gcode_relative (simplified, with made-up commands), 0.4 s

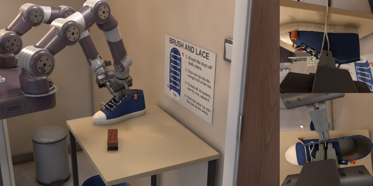R 504 0 110, 17 46 -87, 98 -2 19, 10. L 506 43 105, 11 -77 -63, 98 -2 20, 2. Base. Camera -353 -1557 782, 50 80 -35, 85 -53 -1

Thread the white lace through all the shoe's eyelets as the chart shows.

T1 G91 G1 X0.0 Y0.0 Z0.0 A0.0 B0.0 C0.0 S0.0
T2 G91 G1 X0.0 Y0.0 Z0.0 A0.0 B0.0 C0.0 S0.0
